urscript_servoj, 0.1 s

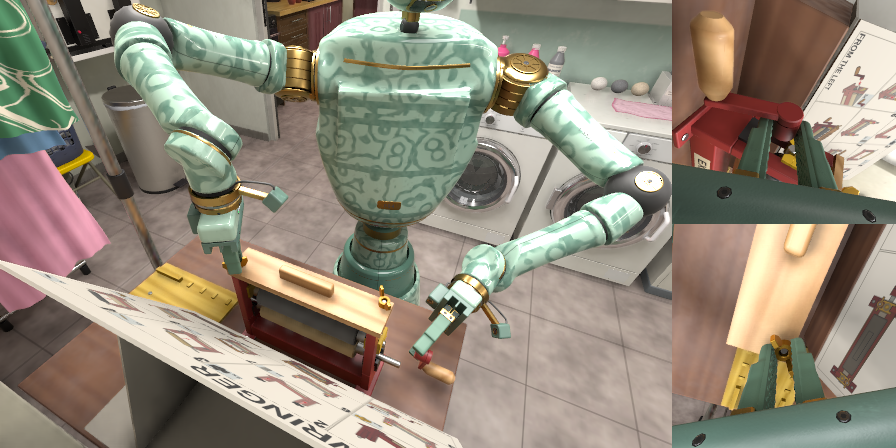R joints 129 45 -128 101 136 -87 146, 490 -267 206, 0 1 -100, 97 23 0, 15. L joints 76 39 -108 106 -31 -41 49, 549 46 99, 74 -63 -21, 29 3 96, 22. Torso joints 337. Base. Camera 868 -63 619, -77 -8 -64, -11 99 1
servoj([2.2550, 0.7877, -2.2354, 1.7554, 2.3685, -1.5123, 2.5566]) # right
rq_move(220) # right
servoj([1.3210, 0.6882, -1.8899, 1.8437, -0.5406, -0.7073, 0.8470]) # left
rq_move(205) # left
set_torso([0.337])
set_base([0.000, 0.000, 0.0000])

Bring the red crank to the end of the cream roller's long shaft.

servoj([2.2559, 0.7813, -2.2385, 1.7517, 2.3740, -1.5210, 2.5594]) # right
rq_move(255) # right
servoj([1.2007, 0.6341, -1.8278, 1.6706, -0.8791, -0.7294, 0.9668]) # left
rq_move(255) # left
set_base([0.000, 0.000, -0.0003])
